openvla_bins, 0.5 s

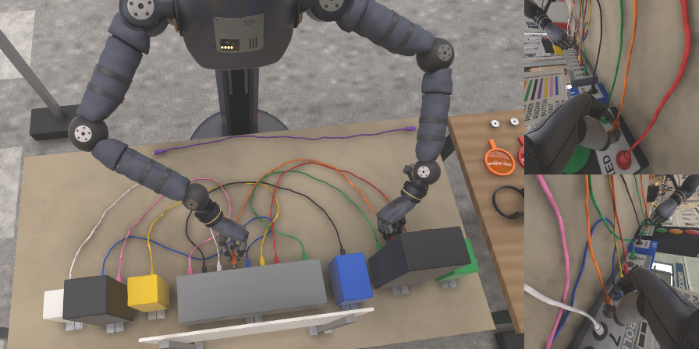R -81 235 1224, -2 95 32, 98 -4 19, 2, tips 13 36 124, 16 60 125, 7 45 62, -10 44 55, -22 42 51. L 382 186 1258, 19 92 34, 98 -18 -5, 2, tips 16 -35 124, 16 -59 125, 6 -45 63, -10 -43 56, -22 -42 51. Base. Camera 1274, 2 -39 -92

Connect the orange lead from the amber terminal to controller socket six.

126 137 127 123 128 130 0 128 128 128 128 128 128 128 128 128 128 128 128 128 128 128 130 136 124 133 135 145 0 127 129 128 129 129 128 128 128 128 128 128 128 128 128 128 128 128 128
